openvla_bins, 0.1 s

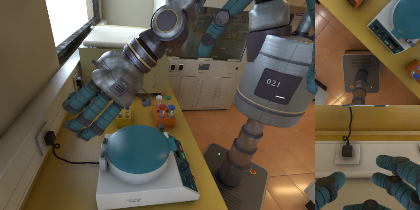R -231 35 485, -75 61 24, 17 53 -83, 50, tips 0 -58 232, 37 28 234, 0 21 234, -37 -29 185. L 219 -103 390, -9 84 53, -80 -38 46, 202, tips 0 120 232, 37 -117 234, 0 -117 234, -37 -117 234. Camera 596, 9 -84 -53

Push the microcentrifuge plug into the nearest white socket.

done
